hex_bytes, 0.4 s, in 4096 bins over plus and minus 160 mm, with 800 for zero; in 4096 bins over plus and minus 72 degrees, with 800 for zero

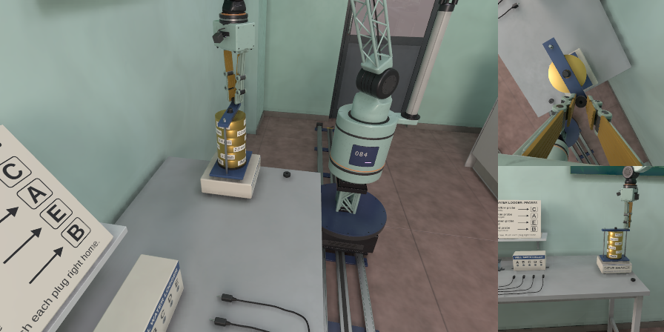R -48 374 1020, 0 100 0, -67 0 74, 28. Base. Camera 701, 0 55 83, 100 0 0

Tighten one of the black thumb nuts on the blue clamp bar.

7FA7FC7ED7FE8015C1C1C800800800
